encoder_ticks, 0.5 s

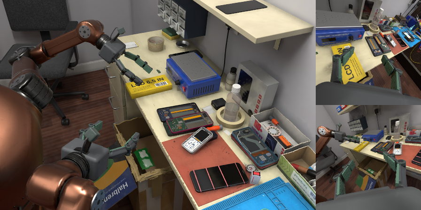R joints 86 35 -39 119 -97 50 5, 467 212 159, -3 95 -32, 100 1 -4, 104. L joints -44 41 85 126 -71 61 -12, 381 569 109, 84 1 -54, 9 -99 13, 100. Torso joints 85. Camera 792 -261 722, -30 71 -64, 92 39 0
3032,2449,1600,3397,939,2614,2101,104,1552,2510,3018,3478,1237,2739,1907,100,85

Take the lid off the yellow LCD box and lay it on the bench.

3204,2228,1481,3252,730,2693,2326,104,1437,2668,3088,3419,1174,2886,2184,100,85
